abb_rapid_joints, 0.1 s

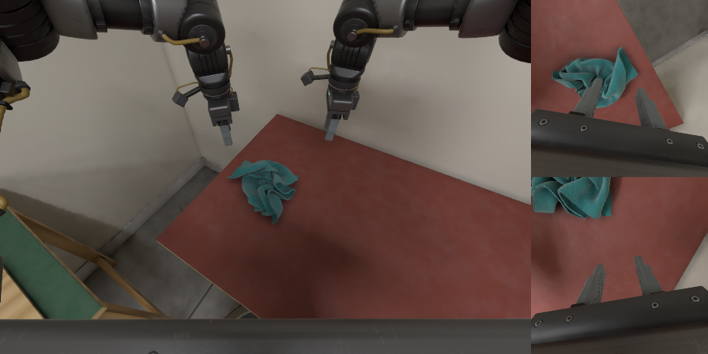R joints 116 16 -120 81 -72 30 72, 590 -181 199, -3 0 -100, 99 -14 -3, 45. L joints 116 10 -116 85 -68 28 85, 576 106 197, 1 -5 -100, 98 18 0, 51. Torso joints 697. Base. Head 0 52. Camera 126 0 578, 62 0 -79, 0 -100 0
T_ROB_R: MoveAbsJ [116.4,15.5,-119.9,81.5,-72.2,29.8,71.9], vmax, fine, tool0;
T_ROB_R: g_MoveTo 44.6;
T_ROB_L: MoveAbsJ [115.9,10.5,-116.2,84.8,-68.2,27.5,84.8], vmax, fine, tool0;
T_ROB_L: g_MoveTo 51.1;
Set_torso [697.1];
Set_base [0.0,0.0,0.0];
Set_head [-0.1,52.0];

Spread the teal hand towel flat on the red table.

T_ROB_R: MoveAbsJ [111.3,12.9,-118.5,77.3,-71.5,28.1,79.6], vmax, fine, tool0;
T_ROB_R: g_MoveTo 41.6;
T_ROB_L: MoveAbsJ [112.2,9.9,-116.4,83.8,-68.9,24.1,92.1], vmax, fine, tool0;
